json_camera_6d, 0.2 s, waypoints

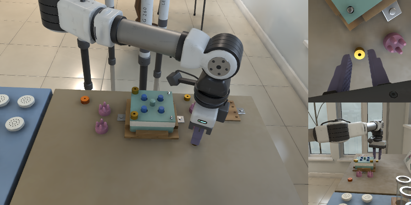R 104 77 589, -7 71 70, 32 -65 69, 27. Base. Camera 489, 8 -72 -69
{"arm": {"position": [0.104, 0.077, 0.589], "rotation": [-0.943, -0.278, 0.183, 0.324, -0.646, 0.691], "gripper": 0.027}, "base": [0.000, 0.000, 0.000]}

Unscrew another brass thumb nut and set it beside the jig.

{"arm": {"position": [0.105, 0.054, 0.568], "rotation": [-0.717, -0.527, 0.455, 0.693, -0.468, 0.549], "gripper": 0.027}, "base": [0.000, 0.000, 0.000]}
